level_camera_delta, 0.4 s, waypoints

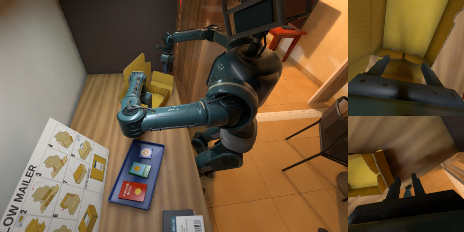R -15 627 974, -4 99 -11, 35 11 93, 30. L -137 661 633, 0 100 0, 95 0 -32, 86. Base. Camera 743, 4 74 67, 100 -6 0

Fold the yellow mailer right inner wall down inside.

R482487463496499501520 L501507500500500500500 B500500500
